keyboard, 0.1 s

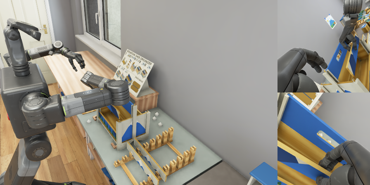R -178 665 1055, 2 100 2, 84 -3 53, 4, tips 14 37 124, 24 55 126, 6 56 125, -10 40 59, -20 37 56. L -403 536 1281, 44 87 -23, -76 50 41, 60, tips 15 -9 124, 24 -84 125, 6 -84 125, -10 -40 66, -21 -39 60. Base. Camera 1719, 2 49 87, 100 -4 0

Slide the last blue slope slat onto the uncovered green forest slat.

R> f2 e1 x4 L> x1
